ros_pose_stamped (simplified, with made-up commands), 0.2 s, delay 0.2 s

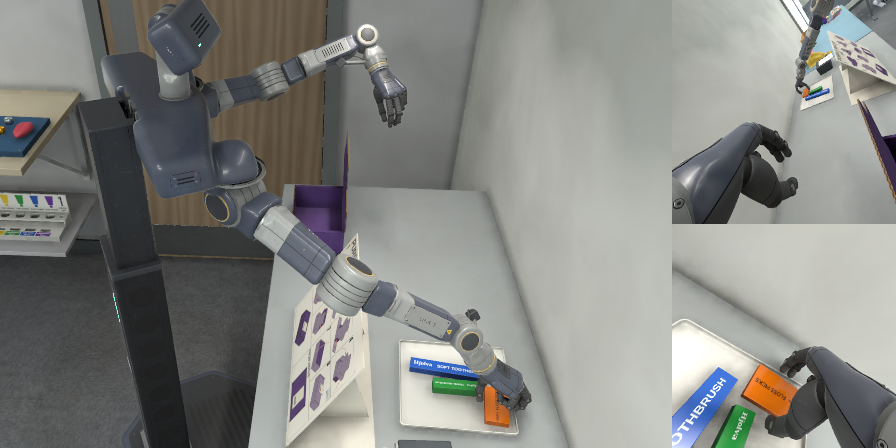R 549 -607 832, 0 0 -100, 81 -59 0, 65, tips 15 7 124, 23 87 126, 6 87 125, -10 40 66, -21 40 59. L 655 132 1165, 10 -17 -98, -1 98 -17, 29, tips 15 -25 124, 24 -69 125, 7 -69 125, -10 -40 66, -22 -40 59. Base. Camera -231 -1244 2001, 38 71 -60, 90 -44 4
right_pose: {position: {x: 0.5487, y: -0.6066, z: 0.8325}, orientation: {x: -0.891, y: -0.454, z: -0.001, w: 0.001}}
right_gripper: {position: 0.0646}
right_thumb: {thumb_x: 0.0146, thumb_y: 0.0071, thumb_z: 0.1240}
right_index: {index_x: 0.0234, index_y: 0.0868, index_z: 0.1256}
right_middle: {middle_x: 0.0059, middle_y: 0.0866, middle_z: 0.1253}
right_ring: {ring_x: -0.0097, ring_y: 0.0400, ring_z: 0.0658}
right_little: {little_x: -0.0211, little_y: 0.0396, little_z: 0.0591}
left_pose: {position: {x: 0.6549, y: 0.1315, z: 1.1651}, orientation: {x: -0.008, y: 0.995, z: -0.087, w: 0.051}}
left_gripper: {position: 0.0292}
left_thumb: {thumb_x: 0.0151, thumb_y: -0.0248, thumb_z: 0.1238}
left_index: {index_x: 0.0241, index_y: -0.0689, index_z: 0.1252}
left_middle: {middle_x: 0.0067, middle_y: -0.0691, middle_z: 0.1249}
left_ring: {ring_x: -0.0097, ring_y: -0.0399, ring_z: 0.0660}
left_little: {little_x: -0.0216, little_y: -0.0396, little_z: 0.0594}
base: {forward: 0.0000, left: 0.0000, turn_left: 0.000}

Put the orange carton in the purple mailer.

right_pose: {position: {x: 0.5482, y: -0.6059, z: 0.8218}, orientation: {x: -0.891, y: -0.454, z: -0.002, w: 0.000}}
right_thumb: {thumb_x: 0.0146, thumb_y: 0.0073, thumb_z: 0.1240}
right_index: {index_x: 0.0234, index_y: 0.0865, index_z: 0.1256}
right_middle: {middle_x: 0.0058, middle_y: 0.0864, middle_z: 0.1252}
right_ring: {ring_x: -0.0097, ring_y: 0.0399, ring_z: 0.0653}
right_little: {little_x: -0.0217, little_y: 0.0396, little_z: 0.0584}
left_pose: {position: {x: 0.6541, y: 0.1323, z: 1.1654}, orientation: {x: -0.008, y: 0.995, z: -0.087, w: 0.051}}
left_gripper: {position: 0.0289}
left_thumb: {thumb_x: 0.0152, thumb_y: -0.0243, thumb_z: 0.1240}
left_index: {index_x: 0.0240, index_y: -0.0686, index_z: 0.1251}
left_middle: {middle_x: 0.0066, middle_y: -0.0691, middle_z: 0.1249}
left_ring: {ring_x: -0.0098, ring_y: -0.0399, ring_z: 0.0660}
left_little: {little_x: -0.0214, little_y: -0.0396, little_z: 0.0596}
base: {forward: 0.0001, left: 0.0000, turn_left: 0.000}
